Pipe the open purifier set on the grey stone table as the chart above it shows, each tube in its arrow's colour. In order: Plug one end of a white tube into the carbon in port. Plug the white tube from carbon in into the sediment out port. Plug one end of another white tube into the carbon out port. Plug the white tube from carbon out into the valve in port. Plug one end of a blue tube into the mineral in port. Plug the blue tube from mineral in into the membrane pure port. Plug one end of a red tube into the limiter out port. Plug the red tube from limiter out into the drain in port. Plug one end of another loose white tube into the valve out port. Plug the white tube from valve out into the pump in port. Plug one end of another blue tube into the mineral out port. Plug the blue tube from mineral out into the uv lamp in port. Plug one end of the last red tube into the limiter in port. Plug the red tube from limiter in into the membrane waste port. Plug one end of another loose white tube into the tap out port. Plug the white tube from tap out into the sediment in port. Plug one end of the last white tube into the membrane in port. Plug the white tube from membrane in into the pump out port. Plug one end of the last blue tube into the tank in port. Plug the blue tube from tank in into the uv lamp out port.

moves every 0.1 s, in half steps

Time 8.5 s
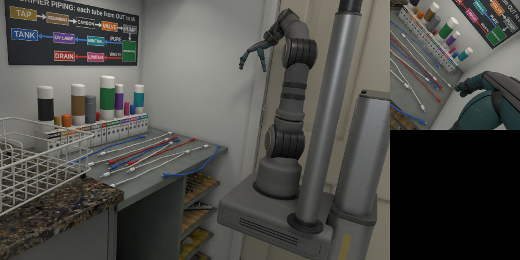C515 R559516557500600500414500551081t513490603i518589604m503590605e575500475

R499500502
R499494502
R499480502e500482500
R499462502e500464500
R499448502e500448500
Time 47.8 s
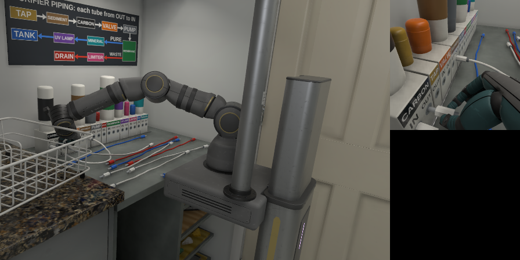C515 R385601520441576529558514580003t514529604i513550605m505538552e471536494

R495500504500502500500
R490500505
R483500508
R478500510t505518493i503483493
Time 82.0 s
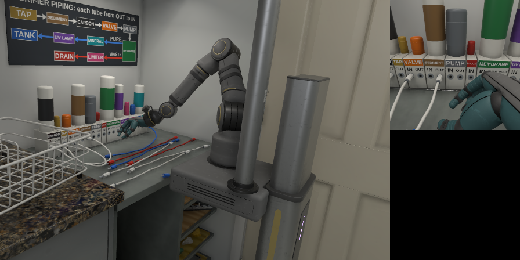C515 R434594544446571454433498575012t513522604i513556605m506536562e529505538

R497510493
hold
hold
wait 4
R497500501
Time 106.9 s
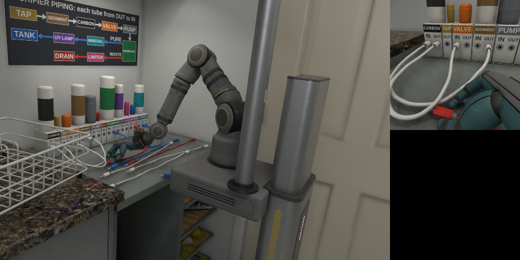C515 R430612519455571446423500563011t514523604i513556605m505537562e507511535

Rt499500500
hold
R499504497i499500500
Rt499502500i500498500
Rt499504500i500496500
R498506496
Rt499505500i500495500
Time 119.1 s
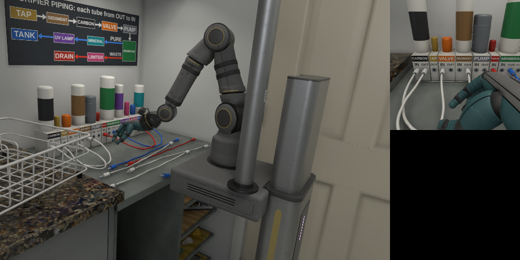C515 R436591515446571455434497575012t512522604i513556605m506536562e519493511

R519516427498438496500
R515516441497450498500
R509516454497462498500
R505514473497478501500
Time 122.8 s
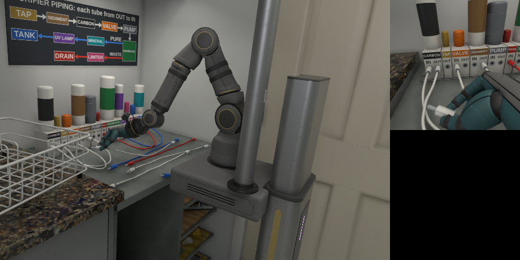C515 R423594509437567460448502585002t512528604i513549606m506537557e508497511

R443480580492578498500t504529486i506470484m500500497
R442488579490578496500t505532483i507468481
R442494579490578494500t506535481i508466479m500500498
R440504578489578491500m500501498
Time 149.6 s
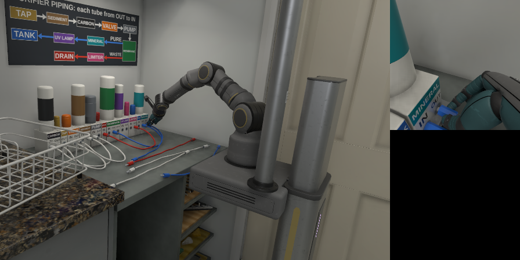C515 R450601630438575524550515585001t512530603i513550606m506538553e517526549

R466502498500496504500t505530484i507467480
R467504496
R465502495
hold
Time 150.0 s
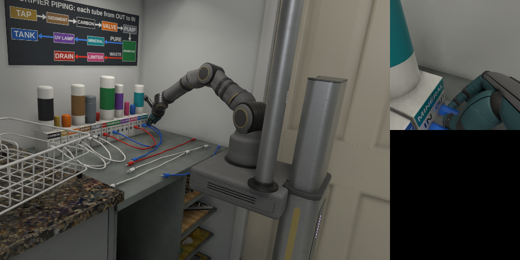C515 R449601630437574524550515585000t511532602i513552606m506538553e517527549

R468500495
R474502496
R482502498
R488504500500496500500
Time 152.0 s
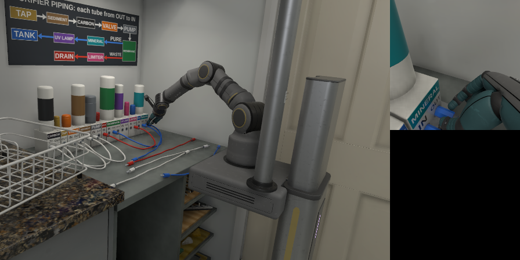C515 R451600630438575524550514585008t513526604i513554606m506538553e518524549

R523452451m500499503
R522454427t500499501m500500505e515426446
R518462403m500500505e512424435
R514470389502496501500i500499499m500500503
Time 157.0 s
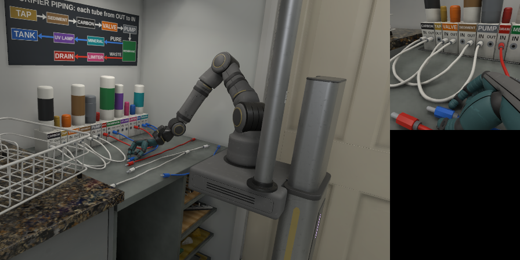C515 R448612533465570438413500549009t514524605i513554605m505537562e531516550

R498502499t498505500i499497501
R498496499t498505500i500497501
R499488502t498506499i500496500
R500472504502504501500t499502500i501495500
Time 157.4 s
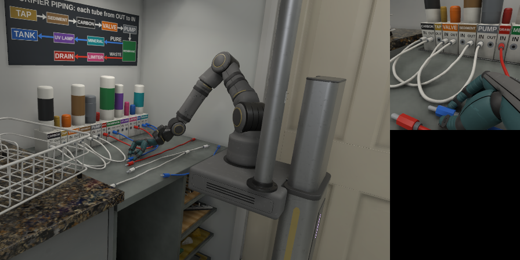C515 R448612533465570438413500549005t513528605i513552606m505537562e531516550

R499454513503510502500t501512496i502486495m500500499
R498440529505524508500t503520492i504479491m500500497
R496436549505536510500t503518493i503484493
R494440567507552516500t502519493i503484493m500500497
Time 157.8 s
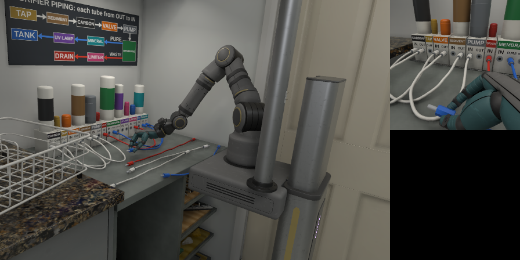C515 R447603537456570444419496558002t513529605i513550605m505537560e534508544

R490446581505564519500m500500497
R489458590505572519500t502519493i503481493
R486466595501576517500t503523490i504478490m500500497
R485476597497578512500t503526488i504475488
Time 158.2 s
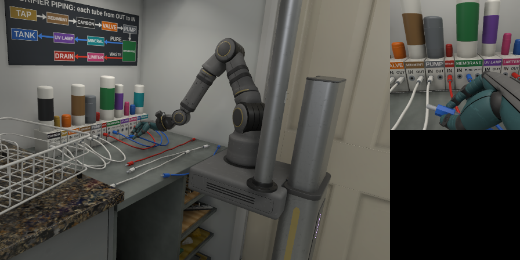C515 R444594553431565469449487585002t513529604i516550606m505537557e532503537

R482482597492578509500t504529486i503472485m500500498
R479488600489578503500t504532483i505469482m500500498
R476494600487578499500t505534481i507467480m500500498
R472502598484578492500m500500498
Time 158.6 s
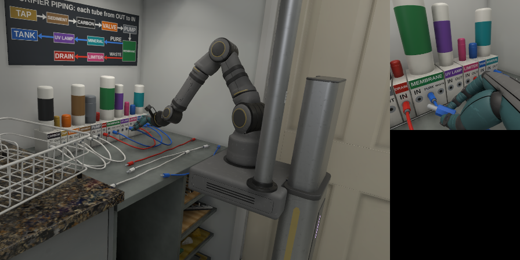C515 R441592571422562500493491599001t513530604i513550606m505537554e525504533

R469512592482576487500m500501498
R467522581483572482500
R465532568484568481500e428564510
R469540547487556480500
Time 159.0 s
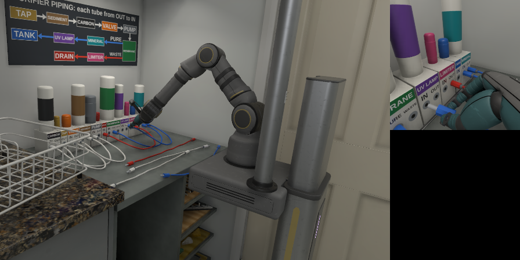C515 R436594587433569526535499594002t513530604i513550605m505538553e514510531

R475542529489542484500
R484534514495526490500
R490522508
R497512505499506497500t506531483i507469482
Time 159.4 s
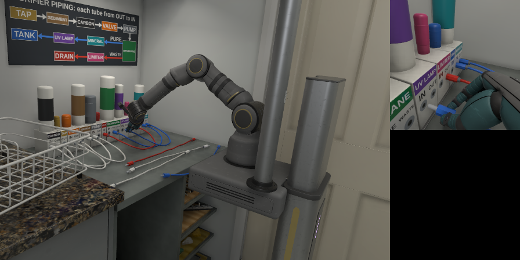C515 R432601591445576535553500585002t513530604i513550605m505538552e506520534

Rt504524489i505475488
Rt503517494i503482493m500500499
Ri503483493
hold
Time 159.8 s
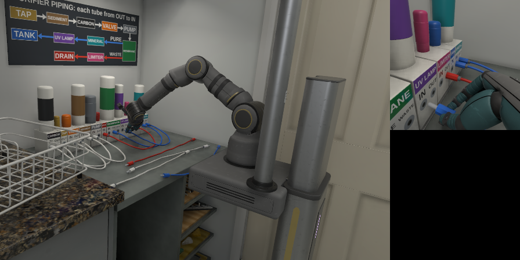C515 R432602591446576535554500584003t515529605i513550606m505538552e506521534

hold
R497498501500494500500
R494500501500492500500
R492500505500490500500
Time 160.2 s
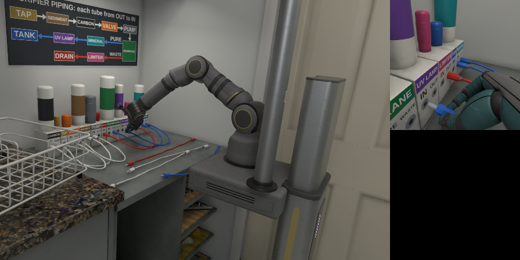C515 R432602591445576534552499586003t515529605i513550606m505538552e506521534

R491500506
R490500508
R491500506499498502500
hold
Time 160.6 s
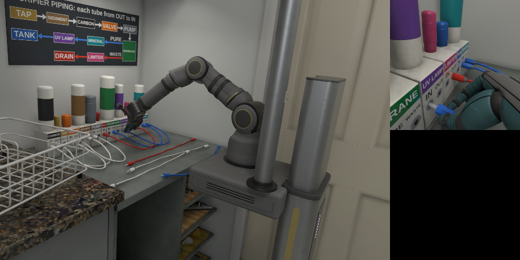C515 R430602592444576532549500587003t515529605i513550606m505538552e506522535

hold
hold
R498498503500498500500
R496498507500496500500
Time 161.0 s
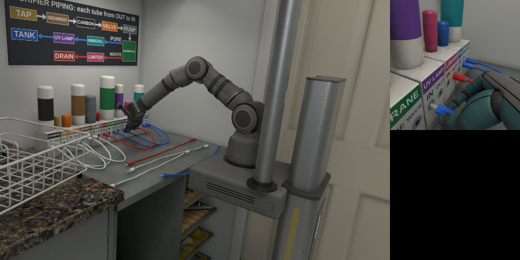C515 R430602592443576532549500587003t515529605i513550606m505538552e506522535

R489498510t501521491i504480491m500500501
R485498509502496501500t502524489i505476489
R481500507t503528487i505473487
R478500505t504530485i506470484
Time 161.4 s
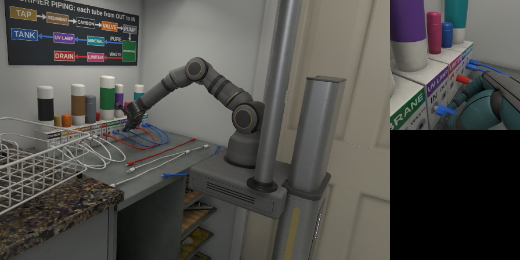C515 R428602593443576531547500588002t513530604i513550606m505538552e505523535

R477500502499498502500t505532483i507467481
R473500502499496502500t506533481i508466479
R471500501
R469500500501496503500t505533482
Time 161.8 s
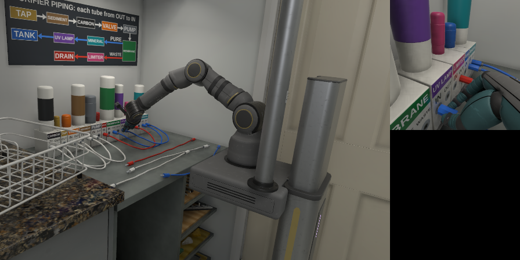C515 R427602594442576530547500588001t513531604i513551606m505538552e505524536

R472502499
R471502498500496504500
R471500498
hold
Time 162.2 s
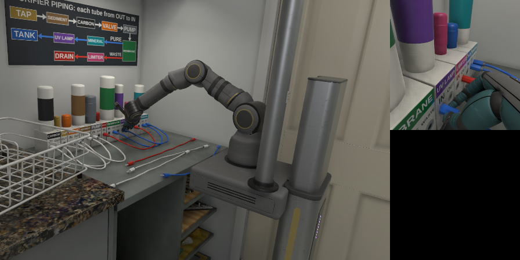C515 R426601594442575531547500588000t511533603i512554606m505538553e504525536

R477500500
R485500502500496500500
R491500504
R495500504500498500500
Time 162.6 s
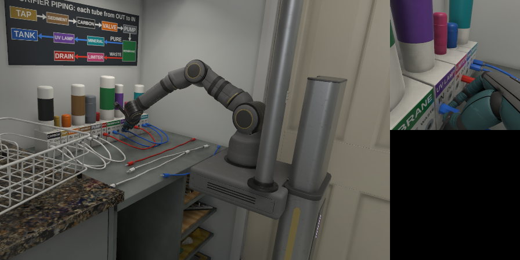C515 R426601594442576530547500588000t512533603i512553606m505538553e504525536

R500500504
R503500507501500498500
R503500507
hold
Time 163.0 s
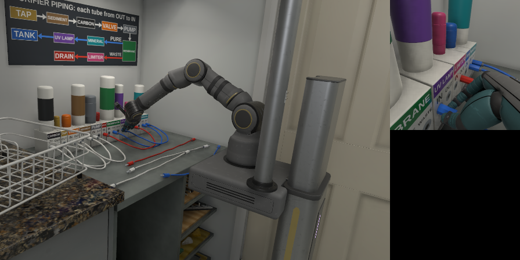C515 R427602594443576531547500588001t513532604i513552606m505538553e505524535

hold
R501500506t502525488i505473487
R502500504t501509497i502490497
Rt500499500i500501500
Ri500502500
R502494504t499499500i499502500
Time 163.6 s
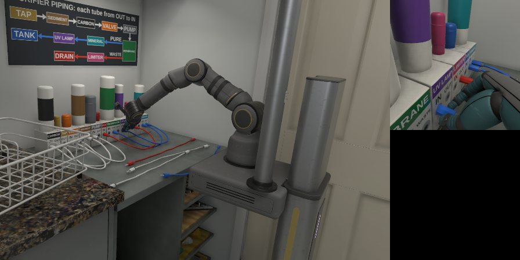C515 R427602594443576531547499588005t514528605i513553606m505538553e505524536

R504488500t500499499i500503500
R517472496500504500500t500495499i500505500m500500501
R532460494500510500500t500495499i500503500m500499505
R556452492502524501500m500499504
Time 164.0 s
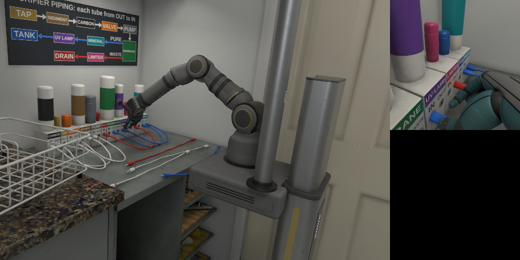C515 R431597594444576533550499587011t513523604i513557606m505537555e507520535

R576454495502538501500t499498500m500500505
R593462498502554501500m500499506
R603470505502564501500
R608480508504574500500
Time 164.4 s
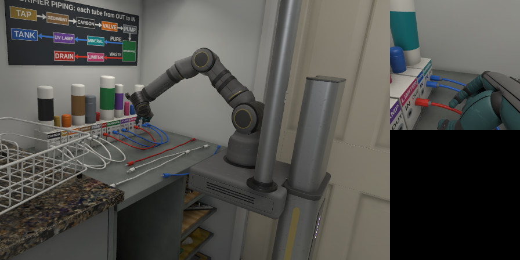C515 R447590594456575550574499567012t513522604i513557606m505536561e511514532

R610486512504578500500
R610494512504580500500
R611498514503580499500
R612502517503580499500
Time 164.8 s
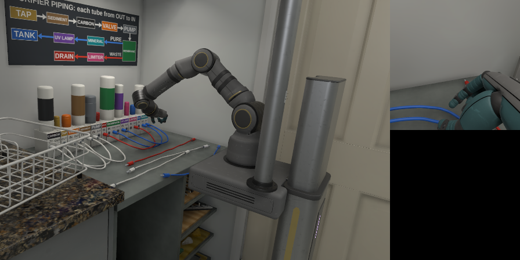C515 R467589597483573566596499527012t513522604i513557606m505536562e511514533

R611504519504580500500
R610508520504578500500
R607512521504578500500
R598514520502574501500
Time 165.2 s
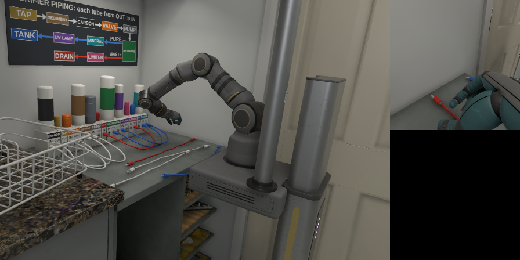C515 R484590600510571569599499486012t513522604i513557606m505536562e511518537

R589516520502568501500
R572518516502556501500
R560518513503542499500
R539516510503526499500
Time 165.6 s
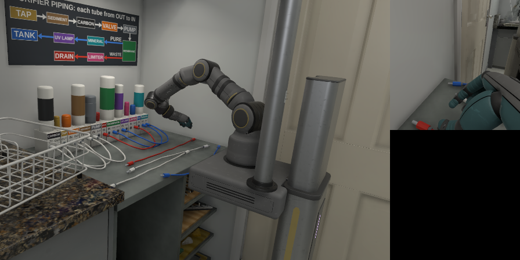C515 R500593603535571561587500450012t513522604i513557606m505536562e513523544

R520514505
R508510502500504500500
hold
hold
hold
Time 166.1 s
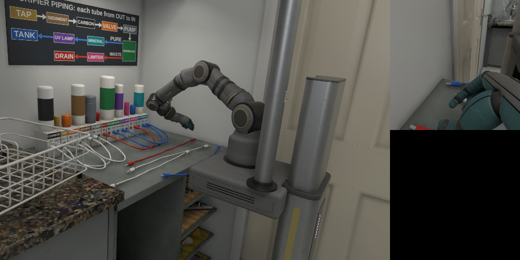C515 R501595603538570560585500447012t513522604i513557606m505536562e513525545

R504512509
R511528521
R518548532
R521558539
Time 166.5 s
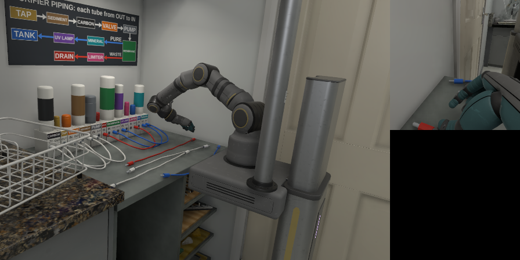C515 R503599606538570560585500447012t513522604i513557606m505536562e513528547

R523560540
R520558536499500502500
R515546528
R510534518
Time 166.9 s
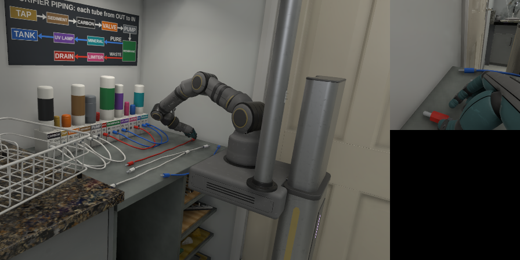C515 R506609612537571560585500447012t513522604i513557606m505536562e513536550

R505522510
R504514505
R502508504
hold
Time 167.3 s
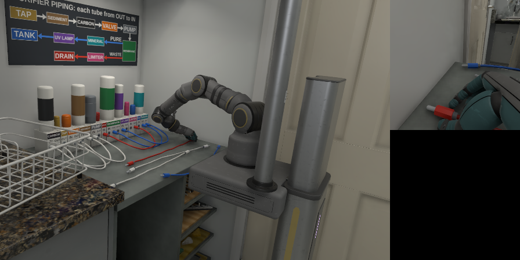C515 R507612613537571560585500447012t513522604i513557606m505536562e512539551

Ri500499499
hold
Rt500500501
Rt500501501i500497500
R502504501t500504500
Rt499505500i500497500
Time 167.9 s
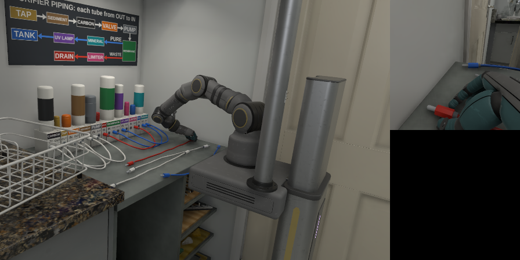C515 R507612613537571560585500447009t514524605i513555605m505536562e512539551

R502504504t499506500i500496500
Ri500496500
R501498503t499505500i500496500
R498488499t499506500i500495500
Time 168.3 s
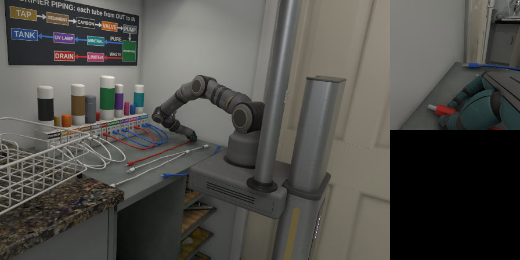C515 R507612614537571560585500447004t514528605i513553606m505536562e513539551

R492470498500496500500t500508498i501493498
R483450494500490500500t501519492i503481492m500500498
R464436490498478499500t502521490i504479490m500500497
R444434484498464499500t502516493i503485494
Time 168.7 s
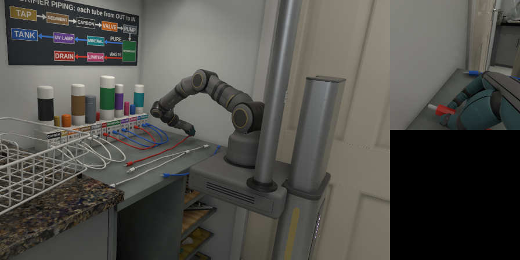C515 R503604613532571562589500454002t513529605i513550605m505536560e513533549

R422438478497448498500m500500497
R410448475496438500500m500500497
R401456474496432500500
R398466475496428500500t502517493i502484493m500500497
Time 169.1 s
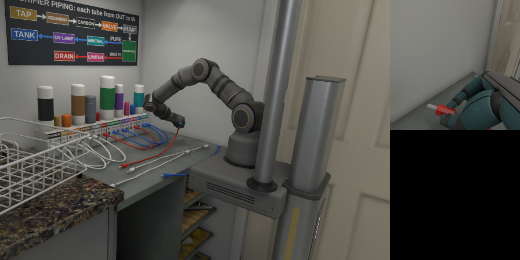C515 R487595609508573568599499489002t513530604i514551605m506536557e512523542

R395474475496426500500t502516494i502485494
R393480476496426500500m500500497
R392486478496426500500
R392492481497426501500
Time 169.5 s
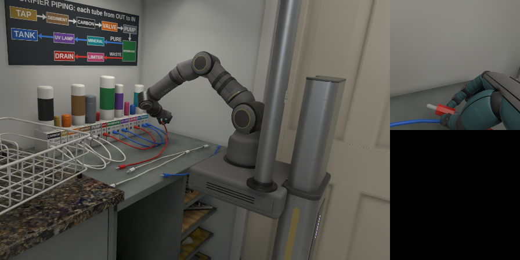C515 R467592605479574564594498533002t513530604i515551605m506536554e511516536

R393502483497426501500t502519492i501482492m500501499
R395510487497428501500t503522490i502479490
R404522492496430500500t504526488i504476488
R417532498496436500500t504528485i505473486
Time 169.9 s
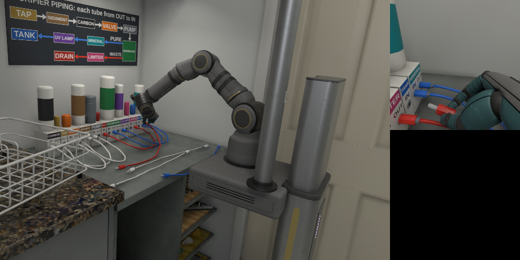C515 R448594602455576548572499569002t514530604i513551605m506537553e511515535

R437540503496446500500t505531483i506471484
R457540509497460501500t505532482i507469482
R475534510500476500500i506469482
R488522509500488500500
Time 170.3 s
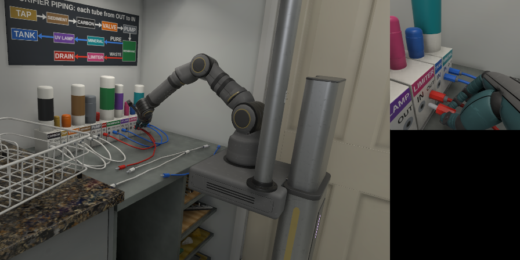C515 R440601602446576535554500584001t515531604i513551605m506537553e510519537

R497512505t503526487i505475487m500501499
Rt501518492i503482492
Rt501514495i503486495
hold
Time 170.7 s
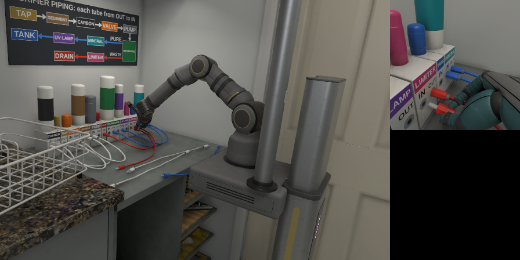C515 R440602603446576534553500585002t515530604i513551605m506538552e510520538

R500500500
hold
hold
hold
